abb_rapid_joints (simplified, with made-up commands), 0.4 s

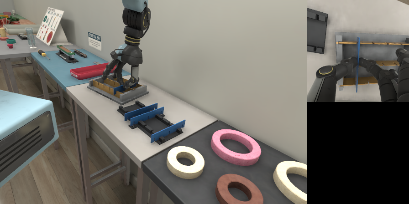R joints 21 38 16 111 -1 35 -74, 660 -49 938, -2 16 -99, 40 91 13, 0, tips 0 -11 175, 30 98 175, 0 9 177, -30 94 176. Torso joints 567. Camera -65 -345 1262, 87 19 -46, 26 -96 8
MoveAbsJ [21.0,38.0,15.6,111.3,-1.5,34.5,-73.8], v10, fine, tool0;
g_MoveTo 0.0;
Set_thumb [0.0,-11.1,174.7];
Set_index [30.3,98.2,175.4];
Set_middle [0.0,9.0,177.0];
Set_ring [-30.3,94.3,176.2];
Set_torso [567.3];

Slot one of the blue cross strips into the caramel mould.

MoveAbsJ [22.2,39.1,16.4,111.4,-1.0,33.4,-75.0], v30, fine, tool0;
Set_thumb [0.0,3.6,167.9];
Set_index [30.3,98.1,175.4];
Set_middle [0.0,-13.9,164.9];
Set_ring [-30.3,94.2,176.3];
